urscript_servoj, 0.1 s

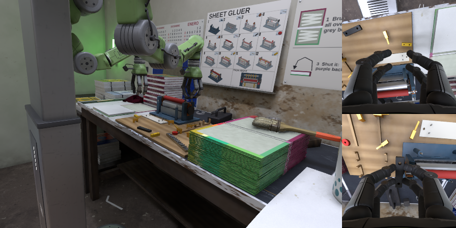R joints -22 6 56 47 125 141 53, 528 -16 1017, 0 -1 -100, -8 100 -1, 12, tips 19 -12 146, 18 16 146, -18 14 146, -18 -15 146. L joints 0 -46 70 94 107 162 8, 345 203 1017, 0 0 -100, 16 99 0, 32, tips 18 24 147, 18 -24 147, -18 -24 147, -18 24 146. Torso joints 828. Base. Camera -251 -766 1185, 63 74 -25, 77 -64 5
servoj([-0.3800, 0.1048, 0.9851, 0.8150, 2.1872, 2.4532, 0.9179]) # right
rq_move(230) # right
set_thumb([0.019, -0.012, 0.146]) # right
set_index([0.018, 0.016, 0.146]) # right
set_middle([-0.018, 0.014, 0.146]) # right
set_ring([-0.018, -0.015, 0.146]) # right
servoj([0.0008, -0.8070, 1.2199, 1.6398, 1.8711, 2.8245, 0.1463]) # left
rq_move(190) # left
set_thumb([0.018, 0.024, 0.147]) # left
set_index([0.018, -0.024, 0.147]) # left
set_middle([-0.018, -0.024, 0.147]) # left
set_ring([-0.018, 0.024, 0.146]) # left
set_torso([0.828])
set_base([0.000, 0.000, 0.0000])

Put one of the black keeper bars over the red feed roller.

servoj([-0.4227, 0.2316, 0.8809, 0.7782, 2.2207, 2.4082, 1.0020]) # right
rq_move(254) # right
set_thumb([0.018, 0.001, 0.140]) # right
set_index([0.018, -0.004, 0.138]) # right
set_middle([-0.018, -0.005, 0.137]) # right
set_ring([-0.018, 0.003, 0.138]) # right
servoj([-0.0002, -0.8084, 1.2206, 1.6405, 1.8708, 2.8255, 0.1467]) # left
rq_move(191) # left
set_ring([-0.018, 0.025, 0.147]) # left
set_base([0.000, 0.000, 0.0003])
